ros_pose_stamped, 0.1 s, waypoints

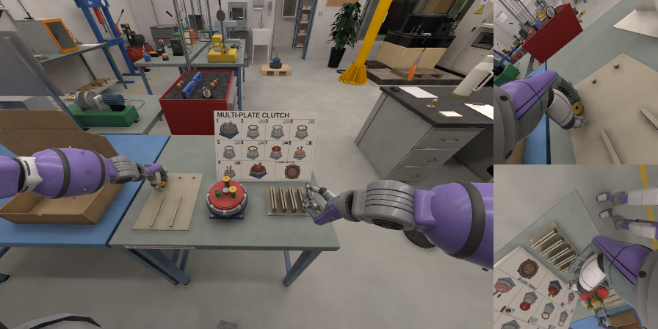R 410 -91 1021, 75 57 -33, -36 -6 -93, 14, tips 14 23 124, 24 50 125, 7 52 125, -10 43 56. L 429 482 880, 0 0 -100, -97 -23 0, 36, tips 15 -21 124, 24 -72 126, 6 -72 125, -10 -40 66. Base. Head 14 45. Camera 83 19 1437, 69 17 -70, 24 -97 0
right_pose: {position: {x: 0.4102, y: -0.0914, z: 1.0206}, orientation: {x: -0.695, y: 0.423, z: -0.211, w: 0.541}}
right_gripper: {position: 0.0135}
right_thumb: {thumb_x: 0.0135, thumb_y: 0.0227, thumb_z: 0.1238}
right_index: {index_x: 0.0242, index_y: 0.0503, index_z: 0.1253}
right_middle: {middle_x: 0.0069, middle_y: 0.0522, middle_z: 0.1253}
right_ring: {ring_x: -0.0103, ring_y: 0.0429, ring_z: 0.0558}
left_pose: {position: {x: 0.4294, y: 0.4819, z: 0.8798}, orientation: {x: -0.783, y: 0.621, z: -0.001, w: 0.000}}
left_gripper: {position: 0.0356}
left_thumb: {thumb_x: 0.0152, thumb_y: -0.0213, thumb_z: 0.1243}
left_index: {index_x: 0.0236, index_y: -0.0720, index_z: 0.1256}
left_middle: {middle_x: 0.0063, middle_y: -0.0719, middle_z: 0.1255}
left_ring: {ring_x: -0.0098, ring_y: -0.0405, ring_z: 0.0659}
base: {forward: 0.0000, left: 0.0000, turn_left: 0.000}
head: {pan: 0.240, tilt: 0.779}

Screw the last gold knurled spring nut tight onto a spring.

right_pose: {position: {x: 0.4099, y: -0.0907, z: 1.0207}, orientation: {x: -0.699, y: 0.418, z: -0.213, w: 0.540}}
right_gripper: {position: 0.0143}
right_thumb: {thumb_x: 0.0134, thumb_y: 0.0229, thumb_z: 0.1239}
right_index: {index_x: 0.0242, index_y: 0.0499, index_z: 0.1265}
right_middle: {middle_x: 0.0068, middle_y: 0.0524, middle_z: 0.1252}
right_ring: {ring_x: -0.0102, ring_y: 0.0416, ring_z: 0.0565}
left_pose: {position: {x: 0.4295, y: 0.4819, z: 0.8803}, orientation: {x: -0.783, y: 0.621, z: 0.000, w: 0.000}}
left_gripper: {position: 0.0260}
left_thumb: {thumb_x: 0.0152, thumb_y: -0.0263, thumb_z: 0.1243}
left_index: {index_x: 0.0236, index_y: -0.0660, index_z: 0.1256}
left_middle: {middle_x: 0.0063, middle_y: -0.0669, middle_z: 0.1255}
left_ring: {ring_x: -0.0098, ring_y: -0.0405, ring_z: 0.0660}
base: {forward: 0.0001, left: 0.0001, turn_left: 0.000}
head: {pan: 0.241, tilt: 0.769}
